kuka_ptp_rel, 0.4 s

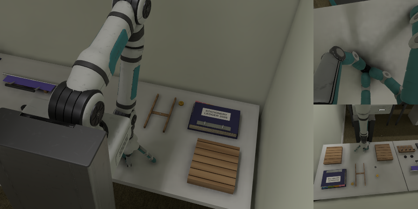R joints 7 62 135 -1 -18 -35, 304 -30 3, 0 0 -100, 88 48 0, 14, tips 0 -15 132, 105 -34 135, 9 12 132, -9 12 132, -106 -34 135. Torso joints 836. Base. Camera -487 -351 1135, 70 18 -69, 27 -96 2

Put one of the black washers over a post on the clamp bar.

PTP_REL {A1 3.34, A2 -8.36, A3 2.92, A4 -0.04, A5 5.46, A6 -2.01}
GRIP(9.9)
SET_index({index_x -5.0, index_y 1.7, index_z 3.0})
SET_little({little_x 4.7, little_y 1.6, little_z 3.0})
